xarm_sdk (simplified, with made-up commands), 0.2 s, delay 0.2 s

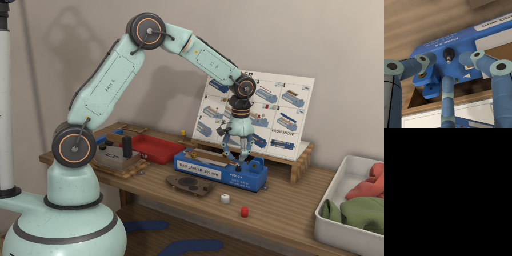R 311 -397 115, 0 0 -100, 87 49 0, 36, tips 0 -26 147, 22 13 147, -22 13 147. Base. Camera -847 -668 665, 87 33 -35, 35 -94 -1
arm.set_servo_cartesian([311.1, -397.5, 115.4, -179.9, -0.1, 119.4])
arm.set_gripper_position(213)
arm.move_thumb(0.0, -26.1, 146.9)
arm.move_index(22.2, 12.8, 146.7)
arm.move_middle(-22.1, 12.8, 146.7)
base.move(0.0, 0.0, 0.0)

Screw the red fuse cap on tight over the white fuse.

arm.set_servo_cartesian([235.3, -421.0, 128.8, -180.3, 0.2, 122.0])
arm.set_gripper_position(215)
arm.move_index(22.0, 12.9, 146.8)
arm.move_middle(-22.9, 13.2, 146.3)
